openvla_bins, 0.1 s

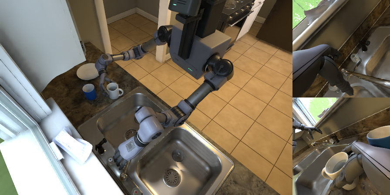R -236 -56 1167, 77 64 4, -52 66 -53, 95, tips 15 -8 124, 25 101 125, 5 102 125, -16 101 122, -39 99 105. L -82 261 773, -1 62 79, 92 -30 25, 96, tips 15 12 123, 26 -106 124, 5 -106 126, -16 -106 122, -40 -102 103. Base. Camera 950, 1 -62 -78

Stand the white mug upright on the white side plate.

128 128 128 128 128 128 222 128 129 128 128 128 128 128 127 128 128 127 128 128 128 128 128 128 128 128 128 128 255 128 128 128 128 128 128 128 128 128 128 128 128 128 128 128 128 128 128
